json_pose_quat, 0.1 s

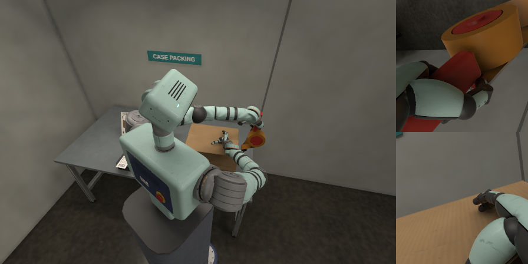R 516 147 322, -7 90 -44, 99 10 5, 81, tips 15 -32 88, 18 110 89, 3 110 91. L 670 -35 457, 73 53 -44, -25 80 55, 0, tips 47 -42 87, 17 -36 74, 5 -28 67. Base. Camera -269 -385 1157, 57 51 -64, 67 -75 0
{"right": {"position": [0.516, 0.147, 0.322], "rotation": [0.379, -0.559, -0.637, -0.371], "gripper": 0.081, "thumb": [0.015, -0.032, 0.088], "index": [0.018, 0.110, 0.089], "middle": [0.003, 0.110, 0.091]}, "left": {"position": [0.670, -0.035, 0.457], "rotation": [0.424, 0.012, 0.848, 0.319], "gripper": 0.000, "thumb": [0.047, -0.042, 0.087], "index": [0.017, -0.036, 0.074], "middle": [0.005, -0.028, 0.067]}, "base": [0.000, 0.000, 0.000]}

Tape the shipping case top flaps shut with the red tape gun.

{"right": {"position": [0.516, 0.147, 0.320], "rotation": [0.379, -0.561, -0.635, -0.372], "thumb": [0.011, -0.034, 0.087], "index": [0.018, 0.110, 0.090], "middle": [-0.001, 0.110, 0.091]}, "left": {"position": [0.665, -0.027, 0.458], "rotation": [0.415, 0.020, 0.844, 0.339], "thumb": [0.021, -0.069, 0.062], "index": [0.014, -0.038, 0.043], "middle": [0.006, -0.038, 0.041]}}
